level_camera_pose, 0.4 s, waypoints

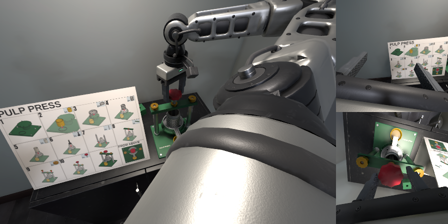R 21 322 390, 0 100 1, -74 0 -67, 64. L -404 134 3, -25 39 88, 94 30 14, 110. Base. Head -57 47. Camera 558, 0 73 68, 100 0 0
R505581348500600501426500433064 L399534251475539588594530514110 B500500500 E500500

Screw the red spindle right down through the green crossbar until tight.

R505581348500600501426500432050
